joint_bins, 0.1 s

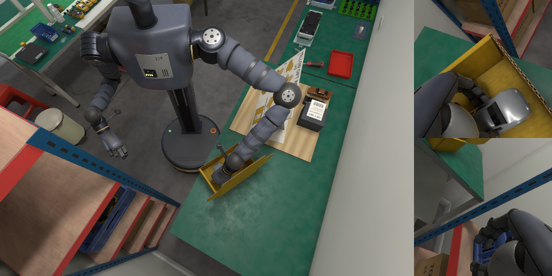R joints -26 19 12 135 47 -63 -50, 372 -231 927, 36 -3 -93, 62 75 22, 25, tips 15 27 124, 23 67 125, 6 67 125, -10 40 66, -21 40 59. L joints 74 56 -114 98 82 -34 -13, 448 264 830, -18 20 -96, -54 80 27, 41, tips 15 -16 124, 24 -72 125, 6 -72 125, -10 -43 56, -22 -42 51. Torso joints 789. Base. Camera 683 253 1815, -41 -7 -91, -3 100 -6

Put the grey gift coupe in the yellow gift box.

128 128 128 128 128 128 128 67 128 128 128 128 128 128 128 128 128 128 128 128 128 128 128 128 128 128 128 128 128 128 73 128 140 130 129 122 130 128 122 130 128 128 128 128 128 128 128 128 128 128
